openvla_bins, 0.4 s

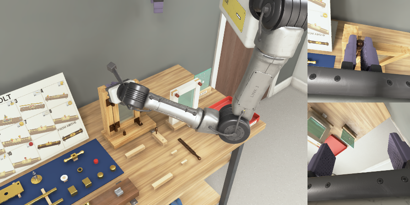R 13 -422 1318, 0 76 65, -12 -65 75, 94. L -153 -53 1127, -56 -18 81, 80 -40 46, 12. Camera 977, 0 -76 -65

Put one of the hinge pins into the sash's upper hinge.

128 128 128 128 128 128 255 128 131 130 128 128 128 26
